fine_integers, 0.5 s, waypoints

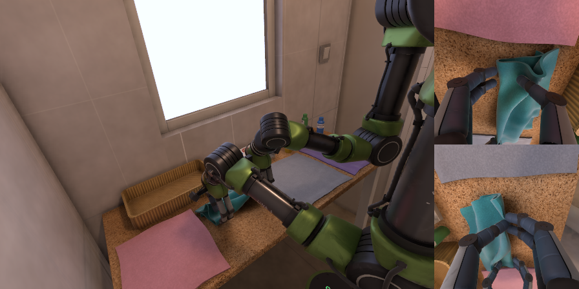R 398 -10 58, 0 0 -100, -90 44 0, 0, tips 0 -4 141, 12 6 144, -12 6 144. L 477 126 28, 0 0 -100, 90 -44 0, 32, tips 0 26 145, 12 -24 146, -12 -24 146. Base. Camera 171 510 517, 52 -72 -45, -84 -52 -13
39797,-992,5807,16595,-26661,9,0,0,-424,14081,1152,643,14423,-1151,630,14417,47716,12638,2752,26634,16616,-2,3229,0,2554,14504,1151,-2388,14638,-1152,-2383,14625,0,0,0

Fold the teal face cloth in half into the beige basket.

39811,-1003,5799,16595,-26659,-2,0,0,1203,13161,1151,-809,13689,-1152,-917,13627,47756,12644,2279,26637,16617,-1,3276,0,2575,14503,1152,-2419,14643,-1151,-2409,14627,4,-2,0
